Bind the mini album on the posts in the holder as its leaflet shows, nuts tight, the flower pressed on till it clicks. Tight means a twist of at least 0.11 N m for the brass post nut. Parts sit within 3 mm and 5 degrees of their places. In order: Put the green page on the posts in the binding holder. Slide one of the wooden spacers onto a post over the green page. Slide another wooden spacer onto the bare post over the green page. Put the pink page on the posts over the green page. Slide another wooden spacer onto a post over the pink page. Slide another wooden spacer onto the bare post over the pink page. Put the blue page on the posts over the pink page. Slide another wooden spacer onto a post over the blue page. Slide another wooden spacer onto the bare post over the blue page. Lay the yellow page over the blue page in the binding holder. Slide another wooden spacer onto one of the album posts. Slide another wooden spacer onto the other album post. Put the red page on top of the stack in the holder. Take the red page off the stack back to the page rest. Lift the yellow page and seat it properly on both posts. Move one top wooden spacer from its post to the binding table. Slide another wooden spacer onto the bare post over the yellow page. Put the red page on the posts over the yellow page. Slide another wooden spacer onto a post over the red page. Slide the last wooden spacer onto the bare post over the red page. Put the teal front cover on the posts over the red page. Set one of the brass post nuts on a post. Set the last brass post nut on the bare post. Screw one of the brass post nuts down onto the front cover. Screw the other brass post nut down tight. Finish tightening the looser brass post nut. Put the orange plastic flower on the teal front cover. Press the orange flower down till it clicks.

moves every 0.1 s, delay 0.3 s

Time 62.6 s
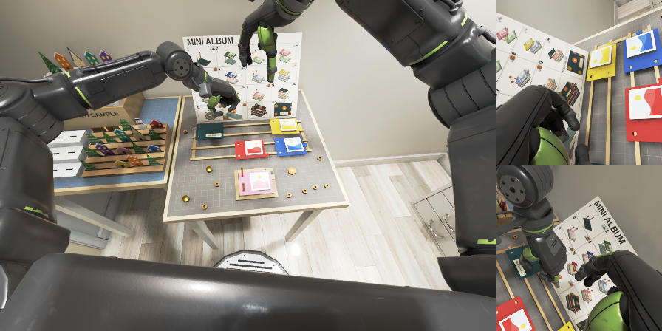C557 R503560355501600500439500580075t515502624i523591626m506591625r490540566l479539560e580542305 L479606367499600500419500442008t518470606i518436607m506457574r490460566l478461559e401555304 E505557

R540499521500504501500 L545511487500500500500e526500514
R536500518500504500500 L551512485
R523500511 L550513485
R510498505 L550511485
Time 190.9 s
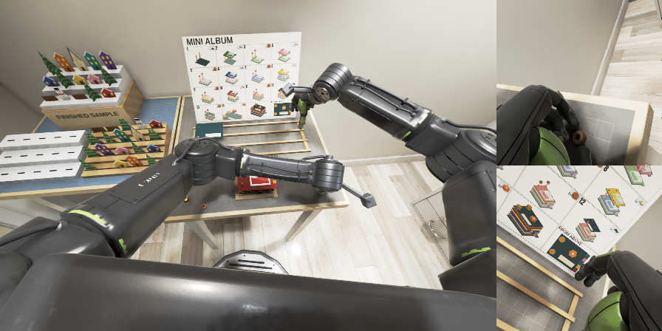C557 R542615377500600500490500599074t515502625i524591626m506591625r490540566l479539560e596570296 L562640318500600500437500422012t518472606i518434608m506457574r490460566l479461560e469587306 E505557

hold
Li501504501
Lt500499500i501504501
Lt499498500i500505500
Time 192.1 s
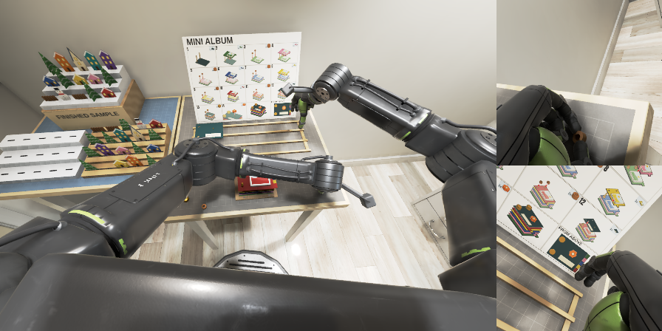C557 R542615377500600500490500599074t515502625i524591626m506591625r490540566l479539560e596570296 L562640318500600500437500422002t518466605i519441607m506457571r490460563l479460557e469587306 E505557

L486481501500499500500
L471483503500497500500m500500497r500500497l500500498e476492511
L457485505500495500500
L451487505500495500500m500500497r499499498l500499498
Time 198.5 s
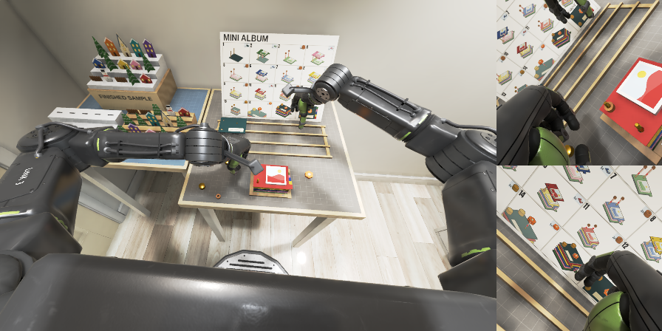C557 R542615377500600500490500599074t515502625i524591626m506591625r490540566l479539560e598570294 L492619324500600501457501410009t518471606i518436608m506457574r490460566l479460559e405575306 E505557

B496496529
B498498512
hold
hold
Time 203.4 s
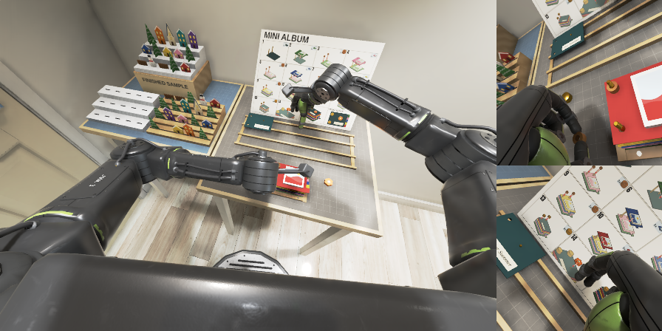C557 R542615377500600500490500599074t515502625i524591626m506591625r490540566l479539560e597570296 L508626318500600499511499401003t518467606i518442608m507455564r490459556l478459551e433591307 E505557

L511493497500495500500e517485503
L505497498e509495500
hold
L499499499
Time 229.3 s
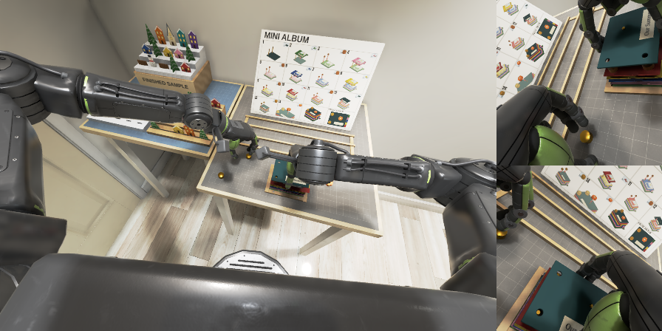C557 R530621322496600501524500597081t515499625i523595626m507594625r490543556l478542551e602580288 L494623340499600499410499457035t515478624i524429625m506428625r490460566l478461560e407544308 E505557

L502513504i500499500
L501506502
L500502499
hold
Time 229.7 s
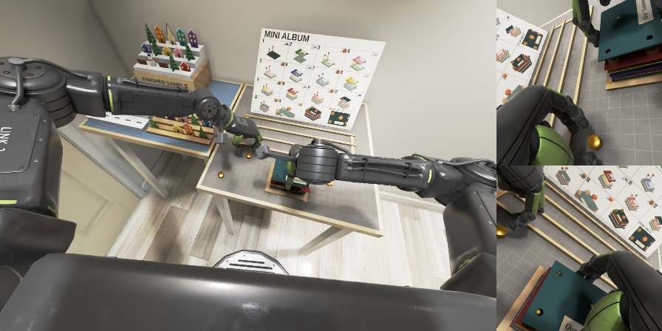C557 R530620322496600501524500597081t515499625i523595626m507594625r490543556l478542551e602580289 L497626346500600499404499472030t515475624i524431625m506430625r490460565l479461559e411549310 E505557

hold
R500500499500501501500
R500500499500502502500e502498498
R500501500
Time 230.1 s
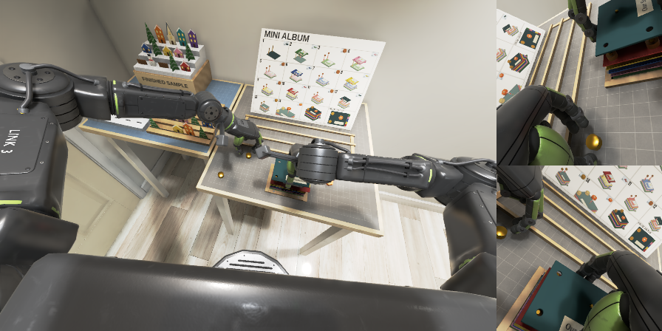C557 R530620322496600501524500597081t515499625i523595626m507594625r490543556l478542551e602579289 L497629347500600499404500473032t515477625i524430625m506430625r490460567l479461560e412551311 E505557

R500501500
R500502498
R500501498
hold
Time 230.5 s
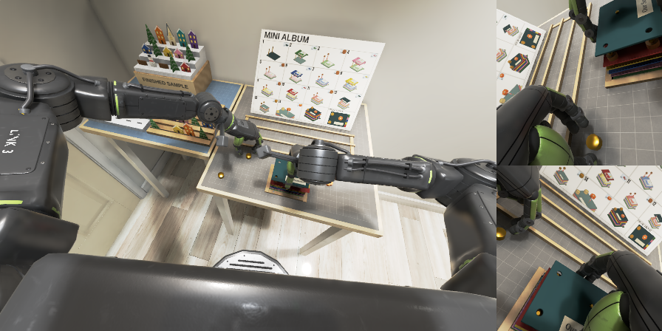C557 R530621322494600501526501597081t515499625i523595626m507594625r490543556l478542551e602580288 L497630347500600499404500473032t515477625i524430625m506430625r490460567l479461560e412551311 E505557

hold
hold
hold
hold
R499499499
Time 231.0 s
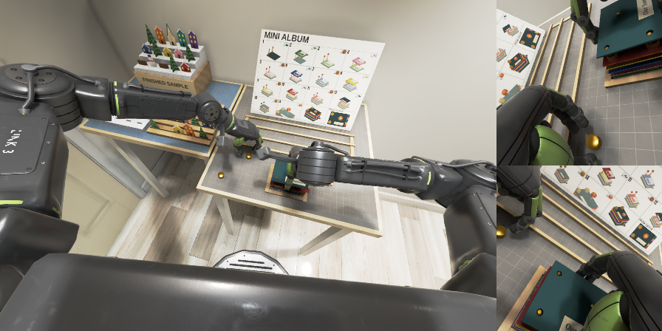C557 R530622322494600501526501597081t515499625i523595626m507594625r490543556l478542551e602580288 L497630347500600499404500473032t515477625i524430625m506430625r490460567l479461560e412551311 E505557

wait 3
R500503499 L500505500
R500506500t501507501i500496501m499496500 L499511500
R500505500t500502500i500499500m500499500 L499513500501500500500
Rt500499500i500501500m500501500 L500511500
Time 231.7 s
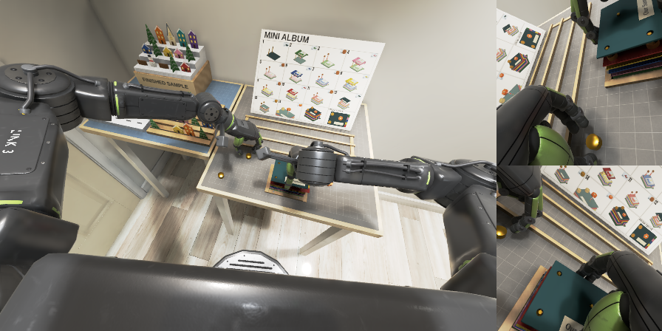C557 R530622322494600501526501597081t515499625i523595626m507594625r490543556l478542551e602580288 L497630347500600499404500473032t515477625i524430625m506430625r490460567l479461560e412551311 E505557

Rt500497500i500504500m501503500 L500506499
Ri500503500m500503500
L500500499t500494500i500505500m500505500
Ri500501500m500503500r500499502l500499502
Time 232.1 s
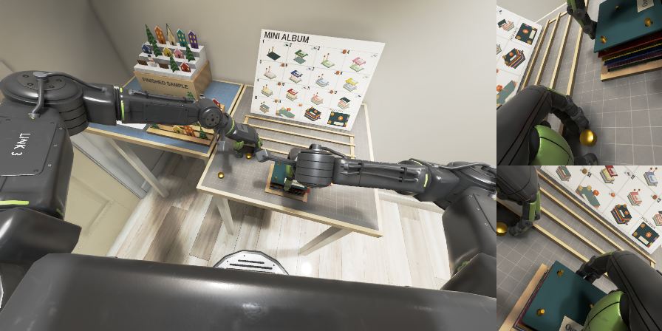C557 R530624322494600501526501597083t515498625i523595626m506595625r490543556l478542551e602581287 L497635347500600500404500473032t515477625i524430625m506430625r490460567l479461560e413554311 E505557

Rt500499500r500498506l500499503 Lt500494500i500505500m500505500
Rm500502500r500499504 Lt500493499i500505500m500505500
Rt500499500i500501500r500497504l501498504 Lt500497499i500501500m500501500l500500499
Rr500498504 Lt500492498i500503499m500503499r500500498
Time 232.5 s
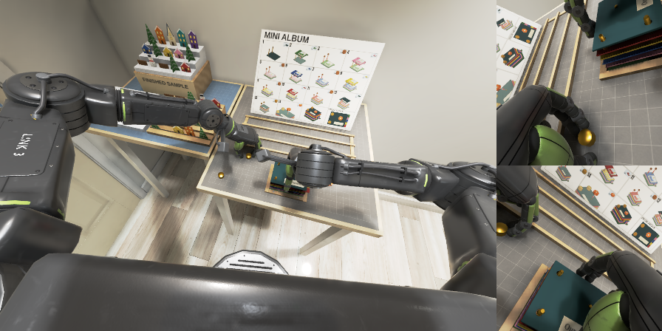C557 R530624322494600501526501597088t515495625i524599626m507598625r490543556l478541552e602581288 L497636348500600500404500473026t515474625i524434625m506433625r490460567l479461560e413555311 E505557

Rt500499500l501499503 Lt501489497i499504499m500505498r500500497l500500497
Lt501488497i499505499r500500497l501500497
R500497499r500500502l500500502 Lt501492498r500500497
R500490499r500501502 Lt501492498i499506498r500500497l501499498
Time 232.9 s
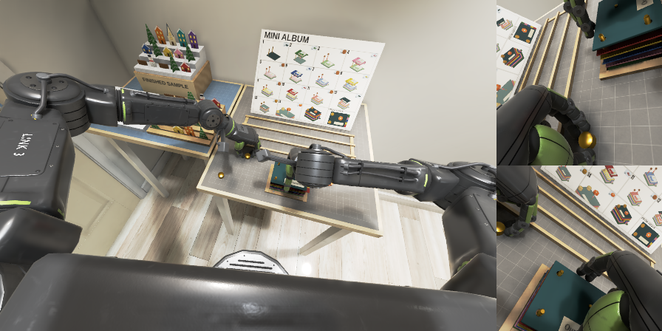C557 R530624322494600501526501597092t515494625i524601626m507600625r490539563l479539556e602581287 L497636348500600500404500473018t515470624i524437625m506437625r490460566l478461559e413555311 E505557

R503483499501499500500 Lt501491498r500500497l501500498
R515483498501494500500 Lt501490497m500503499r500500497l500500498
R528487497500488499500 Lr500500497l500500498
R537492496500483499500 L500495499
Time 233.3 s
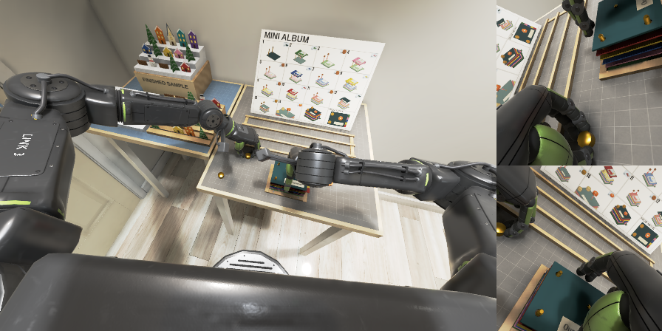C557 R530623322494600501526501597092t515493625i524601626m507600625r490539565l479539559e602581288 L497636347500600500404500473014t515467624i523437625m506440624r490460563l479461557e413555311 E505557

R542495495500481499500 L501490498i499507498r500499498l500499498
R543496495500481498500e538474446 L503484495
R542497495500482498500e530473447 L506480490500499500500
R540497496500482499500 L510480485500493500500t502491498r500499498l500499499
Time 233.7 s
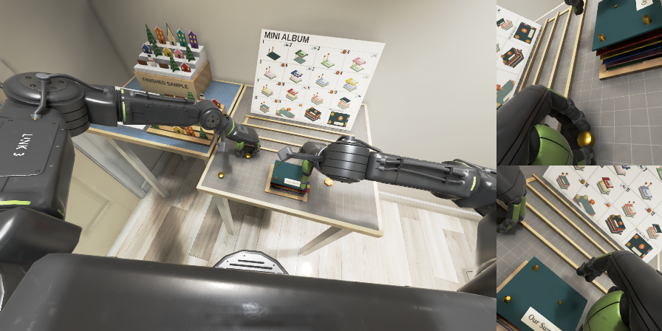C557 R541617321495600501509500600092t515493625i524601626m507600625r490540566l479539559e615574277 L497635347500600500404500473013t515467624i524437625m506440624r490460559l479460554e413554311 E505557

R538496496500483499500 L515483478499487500500e505481501
R530496498501487499500 L519483471499484500500e503499501
R519497498501491499500 L522481467500483500500r499498499l500500499e503508502
R509498499501495499500 L523479467500482499500
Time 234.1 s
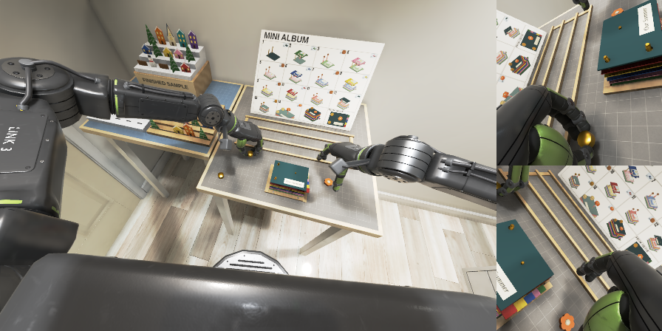C557 R560616320498600499481500598092t515493625i524601626m507600625r490540566l479539559e630563254 L500628344500600500405500469013t515467624i524437625m506440624r490459557l478459552e413547311 E505557

L523480468500482499500
R499499499500500500500 L520483472500483500500
R499499499 L516487476500484500500
R499499499 L512492481500489500500
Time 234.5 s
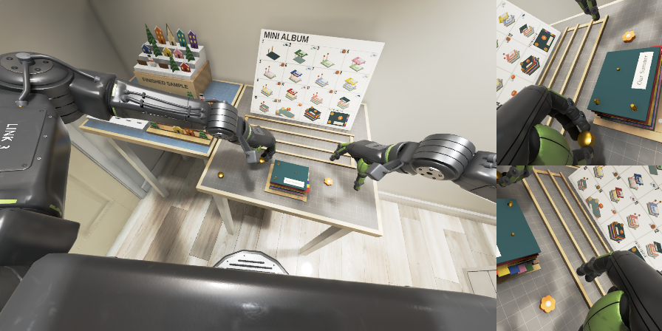C557 R569615320500600501467499594092t515493625i524601626m507600625r490540566l479539559e632558244 L509620331500600500416500446014t515467624i524437625m506440624r490457556l478458551e415548313 E505557

L509496486
L504498492
L500499497
hold
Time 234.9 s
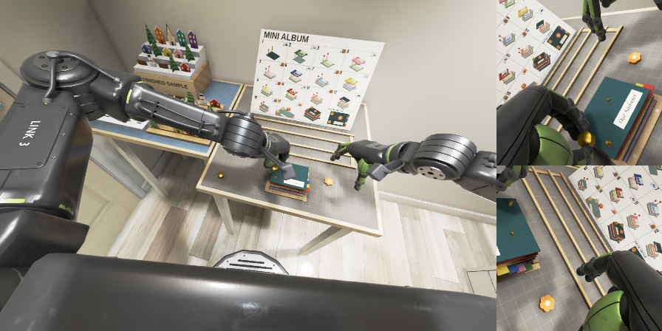C557 R569615320500600501467499594092t515493625i524601626m507600625r490540566l479539559e632558244 L517614320500600500430500429014t515467624i524437625m506440624r490457556l478458551e425548316 E505557

hold
L499505497
L498511496
L498512496e500507501
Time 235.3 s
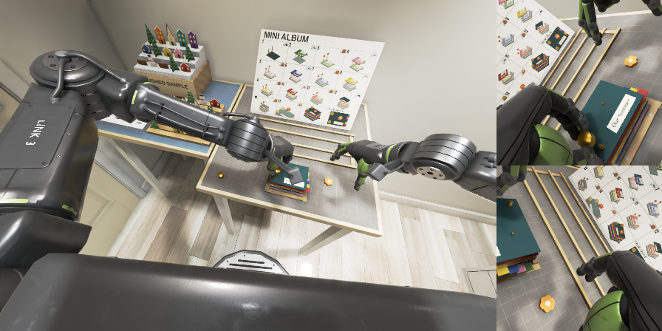C557 R569615320500600501467499594092t515493625i524601626m507600625r490540566l479539559e632558244 L518614319500600500430500428014t515467624i524437625m506440624r490457556l478458551e427548316 E505557

L498510498e501506501
L499507499e502505500
L499505499e502505500
L499504499e502503500
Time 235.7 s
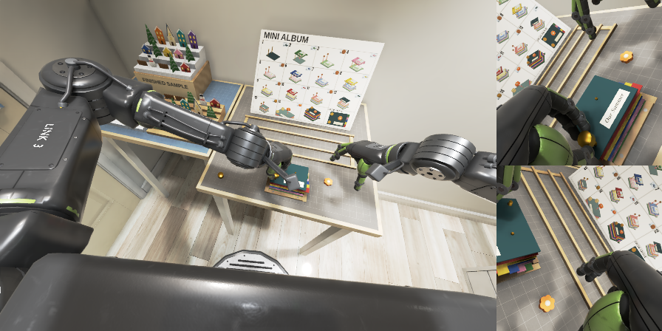C557 R569615320500600501467499594092t515493625i524601626m507600625r490540566l479539559e632558244 L518619317500600500430500428014t515467624i524437625m506440624r490457556l478458551e427552316 E505557

L499505499t502493498i499505499m500502499e502504500
Lt501497500i500501500m500501500e501503500
Lt500501500i500498500m500498500
Lt500503500i500496500m500496500
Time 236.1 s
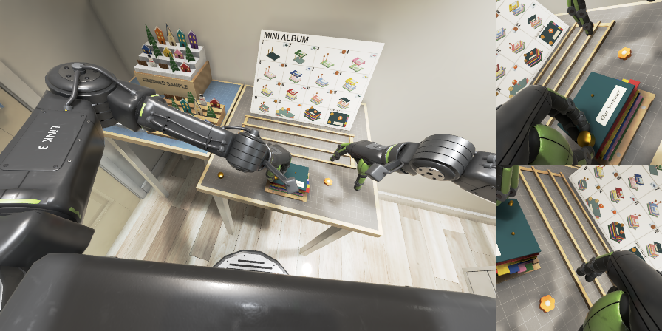C557 R569615320500600501467499594092t515493625i524601626m507600625r490540566l479539559e632558244 L518621318500600500430500428013t515467624i524438625m506440624r490457556l478458551e428553317 E505557

L499501499t500505500i500495500m500494500
Lt500504500
hold
Lt500502500i500497500
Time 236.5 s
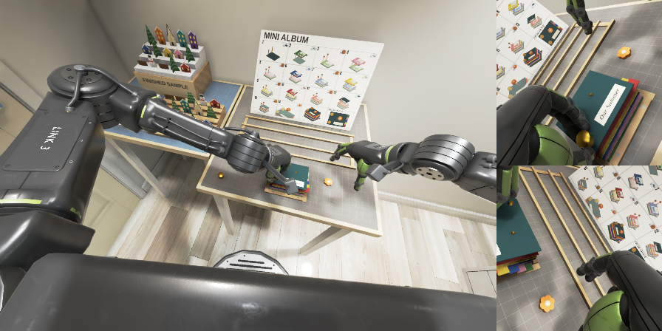C557 R569615320500600501467499594092t515493625i524601626m507600625r490540566l479539559e632558244 L518622318500600500430500428018t515469624i524436625m506438624r490457556l478458551e428554317 E505557

L499498499t500504500i500496500m500497500r500501502l500501501
L499491499i500495501m500496501r500502506l501502505
L496485500500499499500i500497501r500501504l501501504
L479489504500497499500i500501500r500503504l500500504
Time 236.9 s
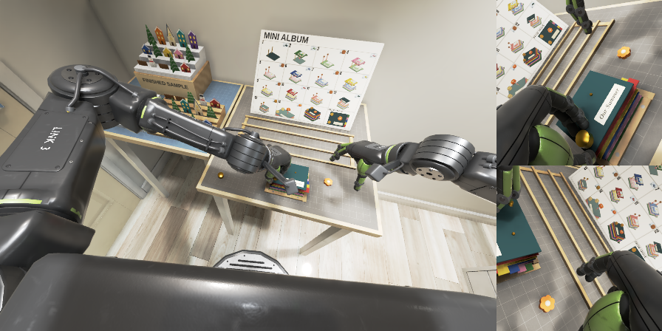C557 R569615320500600501467499594092t515493625i524601626m507600625r490540566l479539559e632558244 L518622317500600500430500428025t515473624i524432625m506434624r490457556l478458551e428554317 E505557

L461497508500494500500t500501500i500502500r500502504l500501504e465495490
L451503509500492500500l501501504e457498486
L448508509500491500500e454501481
L448510510500491500500r500500502
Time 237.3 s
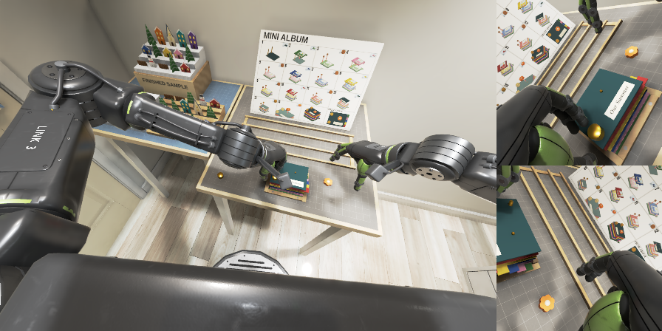C557 R569615320500600501467499594092t515493625i524601626m507600625r490540566l479539559e632558244 L512619319500600500433500426032t515476624i524429626m507430625r490460561l478460556e423552315 E505557

L449510510500492500500l500500501
L451511509500492500500r500499501
L456514508499492500500r500499501
L470515505499495501500e482503484
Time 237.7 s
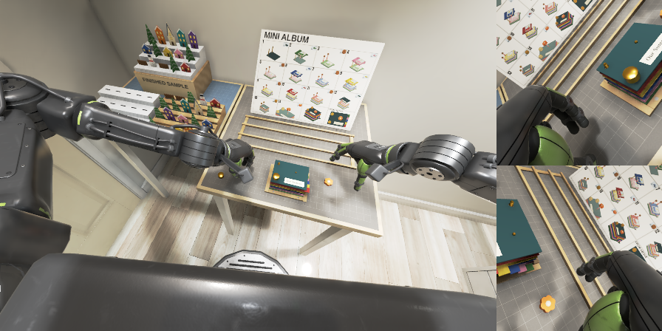C557 R570615320500600500467499594092t515493625i524601626m507600625r490540566l479539559e632558244 L490622323501600500443501418032t515477624i524430626m507430625r490461565l479461559e403552307 E505557

L485514503
L495508501
L499503499
hold
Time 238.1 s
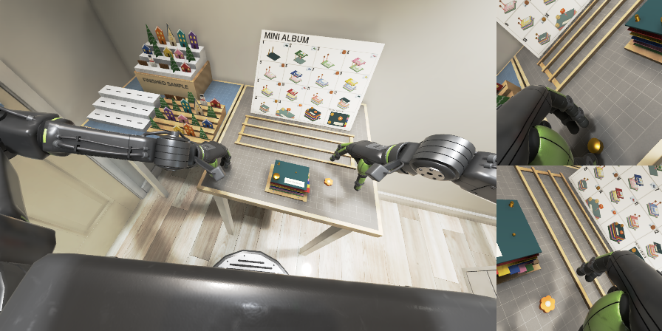C557 R570615320500600501467499594092t515493625i524601626m507600625r490540566l479539559e633558244 L474629326500600499451500413032t515477624i524430626m507430625r490460566l478461560e390555296 E505557

hold
L500505499501500500500
L500511499
L500513499
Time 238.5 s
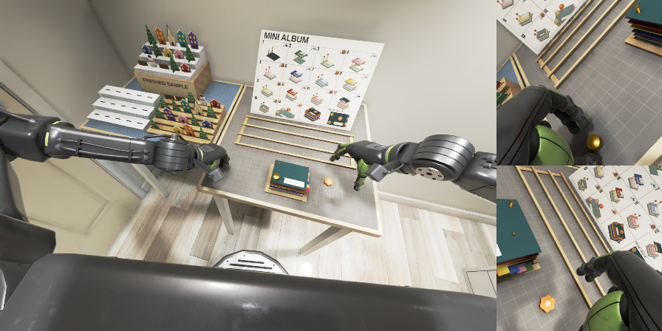C557 R570615320500600500467499594092t515493625i524601626m507600625r490540566l479539559e632558244 L473630326500600499451499413032t515477624i524430626m507430625r490460566l478461560e389556295 E505557

L500511499
L500506499
L499502498
hold
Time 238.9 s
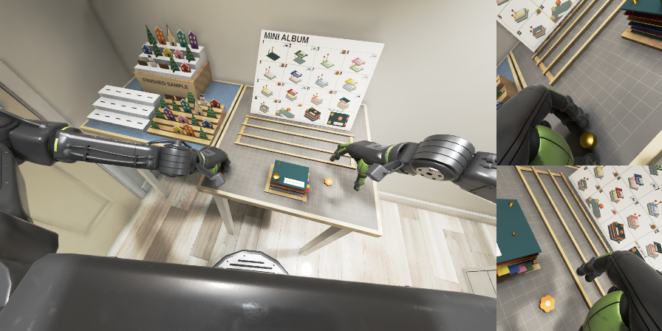C557 R570615320500600501467499594092t515493625i524601626m507600625r490540566l479539559e632558244 L474635326500600500451500413032t515477624i524430626m507430625r490460566l478461560e390559296 E505557

Lt500495500i500506500m500505500
hold
Li500507499m500505500
L499500499t500496500i500506499m500505500
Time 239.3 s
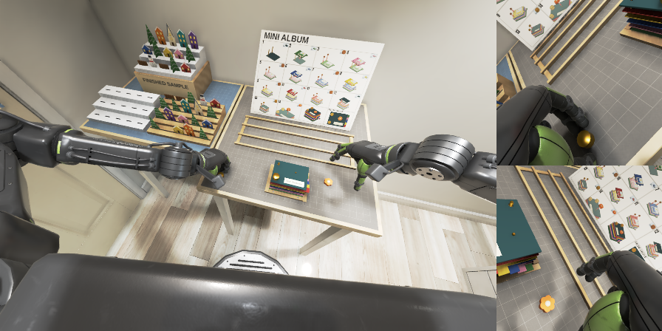C557 R570615320500600501467499594092t515493625i524601626m507600625r490540566l479539559e632558244 L474636326500600500451500413032t515476624i524430626m507430625r490460566l478461560e390560296 E505557

Lt500496500
Lt500496500i500502500
Lt500497499
Lt501493498i499503499m500503499r500500498l501500499
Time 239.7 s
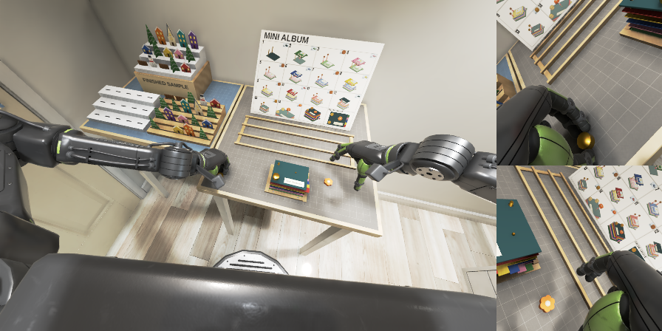C557 R570615320500600501467499594092t515493625i524601626m507600625r490540566l479539559e632558244 L474636326500600500451500413019t515472624i524438625m506437625r490460566l478461560e390560296 E505557

Lt501490497i499505498m500505498r500500497l501500497
Lt501490497i499506498
L500499499r500500497l501500497
L500495499r500500497
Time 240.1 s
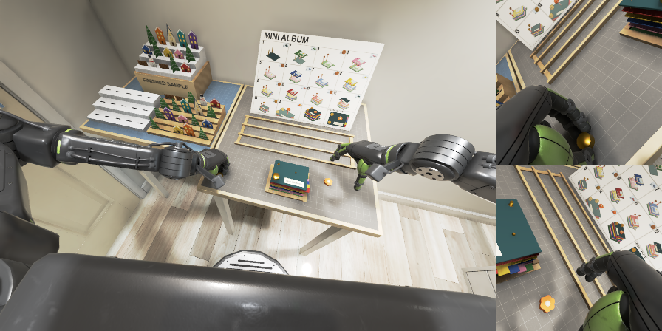C557 R570615320500600501467499594092t515493625i524601626m507600625r490540566l479539559e632558244 L474636326500600500451500413015t515469624i524439625m507439625r490460565l479461559e390560296 E505557

L501490500l501500498
L505484500m499504498r500500497l500500498
L512480500
L527479503500504499500t501491498r500499497l500500498e521487518
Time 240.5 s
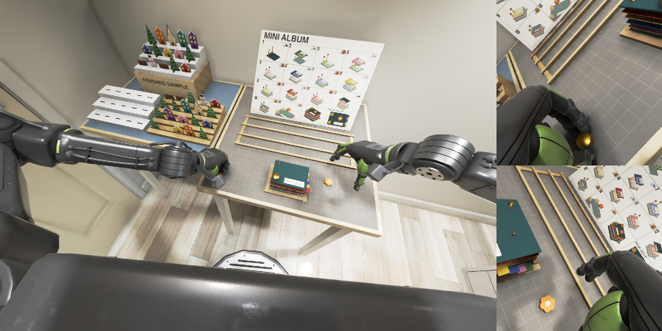C557 R570615320500600501467499594092t515493625i524601626m507600625r490540566l479539559e632558244 L474635326500600500451500413014t515468624i524439625m507440625r490460561l479461556e390560296 E505557

L541481504500508500500e532487526
L546482505500508500500e538489527
L547482505500508500500r500499498l500499499e540491523
L547482504501508500500e542489521
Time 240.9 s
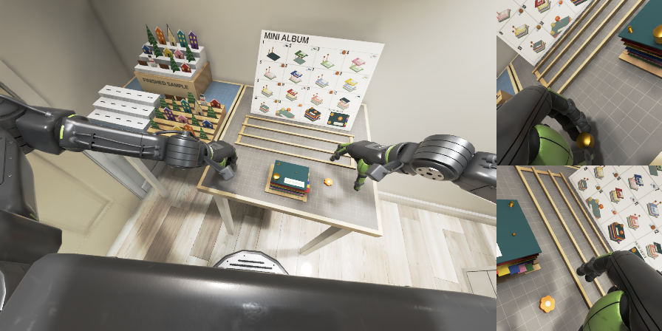C557 R570615320500600501467499594092t515493625i524601626m507600625r490540566l479539559e633558244 L483627328501600500447501415014t515468624i524439625m506440624r490460558l479461553e394556300 E505557

L547481504501507499500
L545483504500508499500r499498499l500499499
L541485504500509499500
L530490503
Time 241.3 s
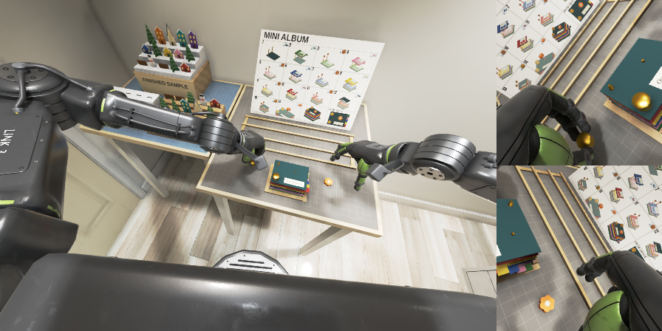C557 R569615320500600501467499594092t515493625i524601626m507600625r490540566l479539559e632558244 L504620330500600500437500422014t515468624i524439625m506440624r490459556l479460552e411551311 E505557

L518496501e519497504
L508499500
hold
hold
